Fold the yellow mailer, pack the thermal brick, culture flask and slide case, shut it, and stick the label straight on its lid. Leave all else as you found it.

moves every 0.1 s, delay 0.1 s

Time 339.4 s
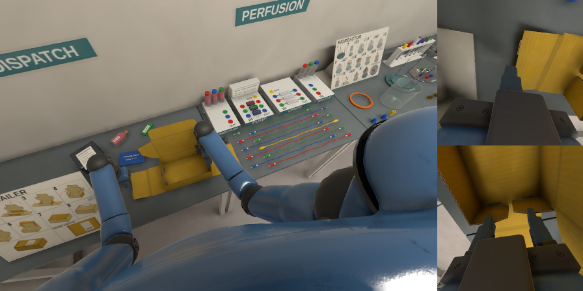C559 R484703357500600500468500595059e528647290 L390710324500600501595499532000e429647254

hold
hold
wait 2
L500501501
L500501502
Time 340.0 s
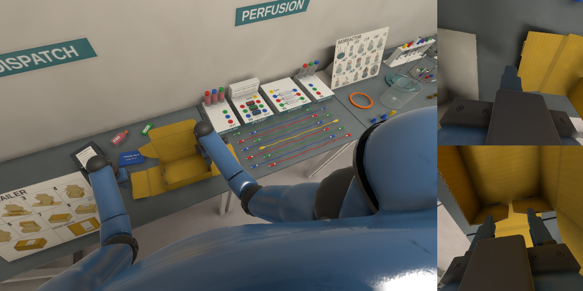C559 R483703357500600500468500595059e528647290 L389711324500600501595500532000e428648254

hold
hold
L500503500
L501515501499499500500
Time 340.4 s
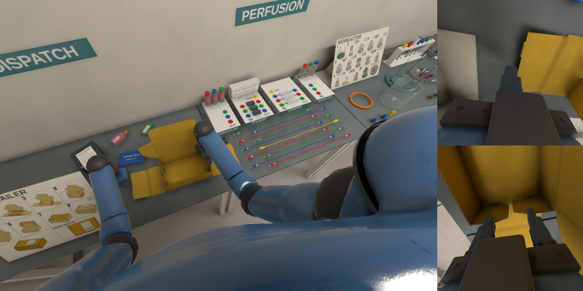C559 R483703357500600500468500595059e528647290 L389711324500600501595500532000e428647254

L502526502
L506518503
L510503504
L511490505
